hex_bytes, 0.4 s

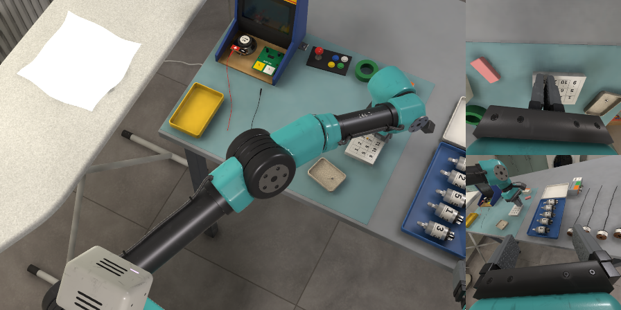R 432 1316 407, 10 34 93, 98 11 -15, 94. L 302 1491 825, 5 100 -6, -61 -1 -79, 5. Camera 2350, -4 89 46, 100 5 0

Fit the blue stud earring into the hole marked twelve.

80080080080080080000082580380D800800800EE8
